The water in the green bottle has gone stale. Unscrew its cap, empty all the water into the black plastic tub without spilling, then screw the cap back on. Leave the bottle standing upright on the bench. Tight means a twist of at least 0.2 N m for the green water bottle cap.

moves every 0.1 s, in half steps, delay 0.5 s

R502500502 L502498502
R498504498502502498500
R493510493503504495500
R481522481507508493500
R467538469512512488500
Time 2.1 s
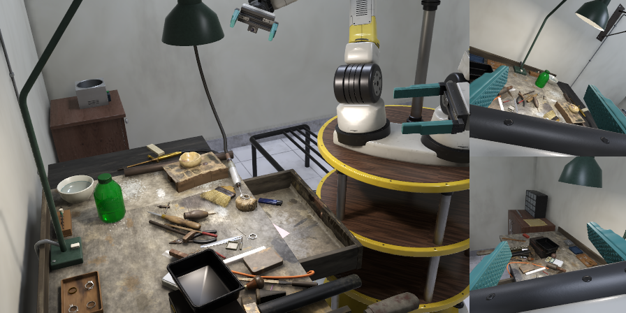C528 R508589613485507401407465512110e601558667 L583608495401507513510472595110e669538541

R457552458518516483500
R448560452519518479500
R445564448521520478500
R445566448523522478500
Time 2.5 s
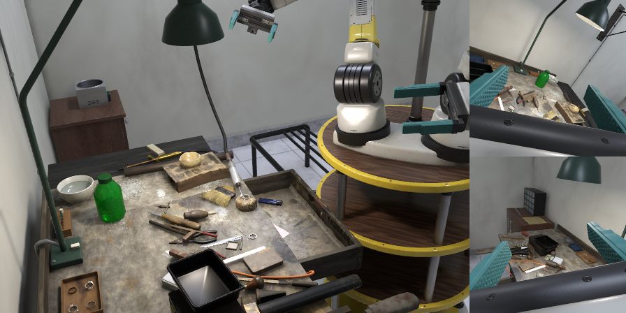C528 R506592610482510402406468514110e600556665 L583608495401507513510472595110e669538541

R446566450523522478500
R446566450521522478500
R446566450521522478500
R446566450523522478500
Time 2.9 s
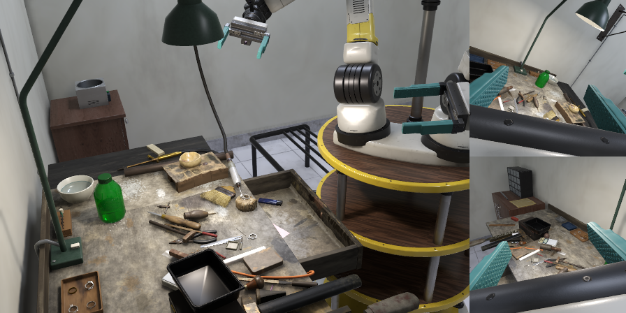C528 R495605600472527408405479522110e592548654 L583608495401507513510472595110e669538541

R446566450523522478500
R446564452521522478500
R446560456516518483500
R446558464510514488500e414506352
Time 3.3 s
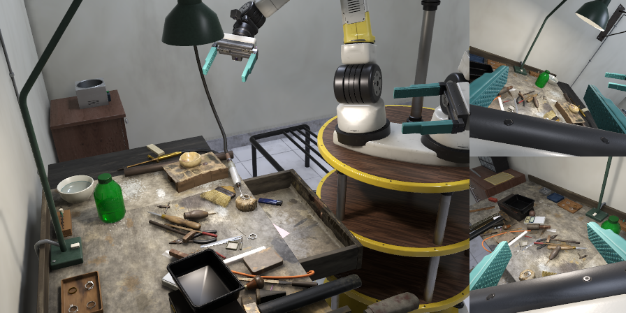C528 R483619588465547419407490535110e581540638 L583608495401507513510472595110e669538542

R440556469505512493500
R430558479496508501500
R422558482487504508500
R417560489483502511500
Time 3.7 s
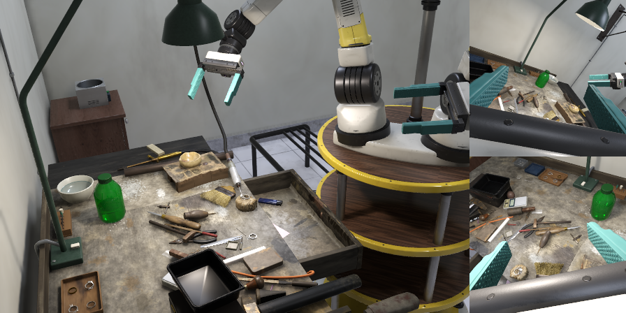C528 R471634577463564433412498547110e565537613 L583608495401507513510472595110e669538542

R416558491482500513500
R415558489480500513500
R415556489480502513500
R415554489480502515500e410598496 L502500502
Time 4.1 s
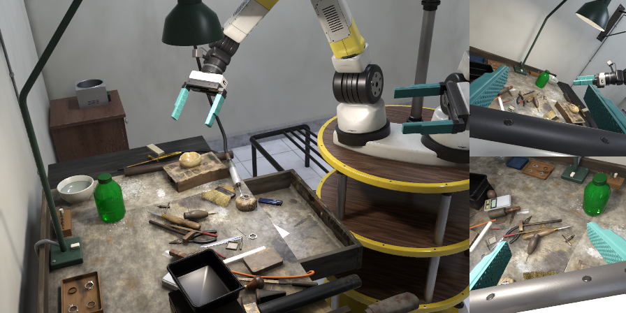C528 R456647571460563434415500552110e542546586 L583608495401507513510472595110e669538542

R415554489480500515500e417602503
R417554489480500513500e425604514
R420550490482500513500e436600520
R428544491484502513500e449592520
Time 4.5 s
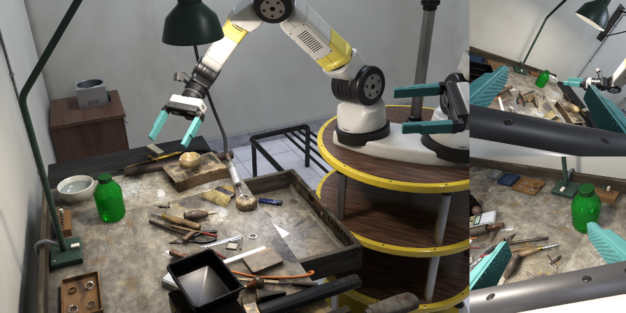C528 R437661568455550426415501553110e518565581 L583608495401507513510472595110e669538542

R442534491485502510500
R463520494491500507500
R479508497495500505500
R491500497
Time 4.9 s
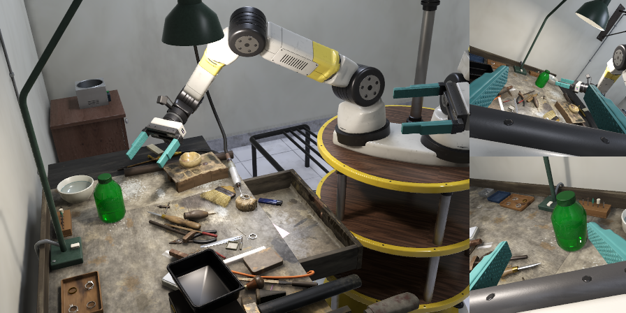C528 R418674566451535420415501552110e502588583 L583608495401507513510472595110e669538542

R500496498
hold
hold
hold
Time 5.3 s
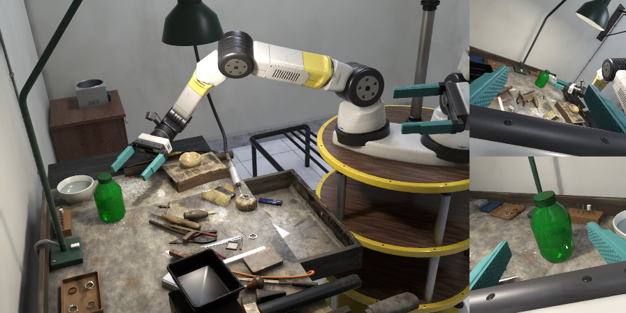C528 R409680564450526418415501552110e496600587 L583608495401507513510472595110e669538542

hold
R504494501
hold
hold
hold
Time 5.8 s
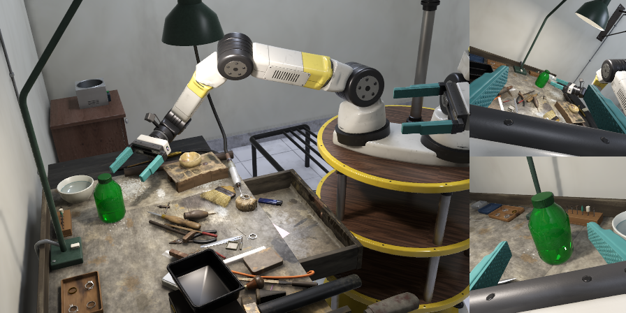C528 R408680564449526418415500553110e496600587 L583608495401507513510472595110e669538542

R494504489
R484512474
R473524458
R467532444e492544475
R462532441
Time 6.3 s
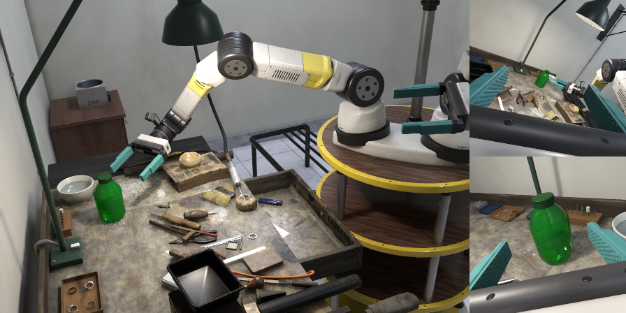C528 R409680564449526418415500553110e496600587 L583608495401507513510472595110e669538542

R463530443
R468522450500502502500
R473516456
R481508469
